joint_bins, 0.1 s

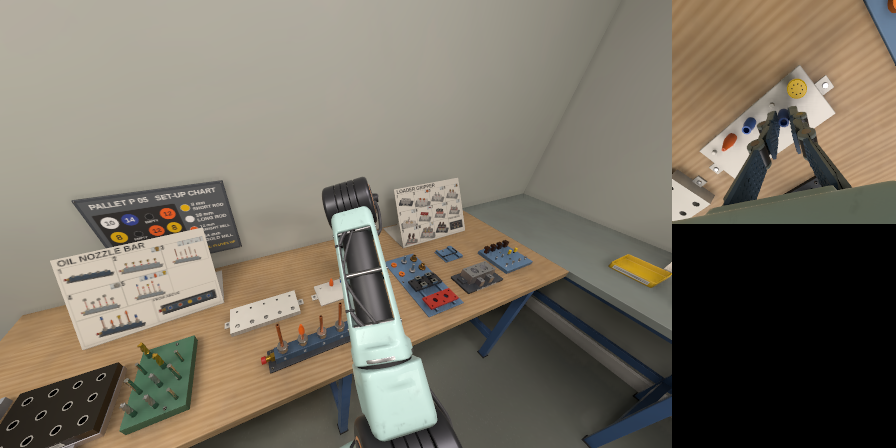R joints 9 56 -21 78 23 50 -12, 584 -223 55, 0 0 -100, -42 -91 0, 16. Torso joints 404. Base. Camera 3 102 740, 77 -31 -55, -37 -93 0

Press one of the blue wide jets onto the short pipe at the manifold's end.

125 117 127 140 126 127 128 0 128 128 128 128
